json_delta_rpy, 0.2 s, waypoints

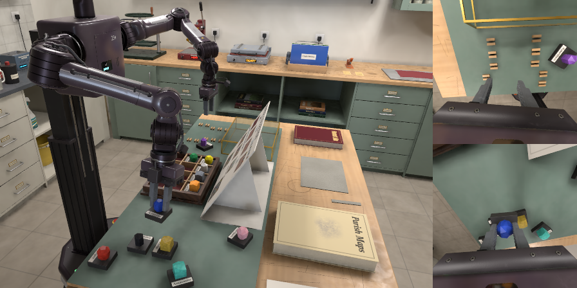R 517 -448 124, -4 -22 -97, 98 -19 0, 30. L 451 288 123, 0 0 -100, -15 -99 0, 50. Base. Camera 835 -1103 673, -21 87 -45, 97 25 2

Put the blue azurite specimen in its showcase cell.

{"right": {"position": {"x": -5.1, "y": 55.6, "z": 1.1}, "rotation": {"roll": 0.0, "pitch": 0.1, "yaw": -13.0}, "grip": 0.00}, "left": {"position": {"x": -0.1, "y": 0.4, "z": 0.1}}}
